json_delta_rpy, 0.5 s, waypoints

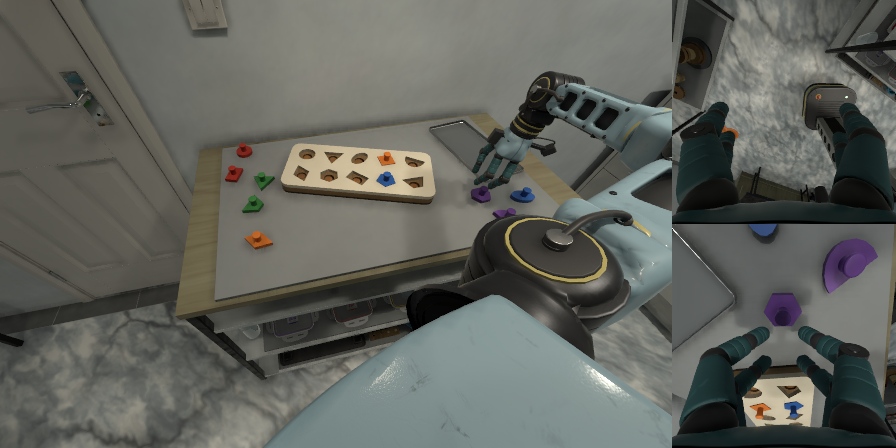R 231 -695 85, 14 11 -98, -56 83 1, 29, tips 19 -22 131, 19 23 131, -19 22 131, -19 -23 131. L 382 420 247, 0 0 -100, 0 -100 0, 112, tips 19 66 131, 19 -66 131, -19 -66 131, -19 66 131. Base. Head -43 51. Camera 107 -53 547, 46 -43 -78, -68 -73 0

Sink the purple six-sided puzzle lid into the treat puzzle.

{"right": {"position": {"x": 1.4, "y": -1.4, "z": -36.9}, "rotation": {"roll": -0.4, "pitch": 0.1, "yaw": 0.1}, "index": {"index_x": 0.0, "index_y": -0.2, "index_z": 0.3}, "middle": {"middle_x": 0.0, "middle_y": -1.0, "middle_z": 0.0}, "ring": {"ring_x": 0.0, "ring_y": -0.5, "ring_z": -0.3}}, "left": {"position": {"x": -0.3, "y": 0.3, "z": -0.1}}, "base": {"forward": 0.1, "left": 0.1, "turn_left": 0.0}}
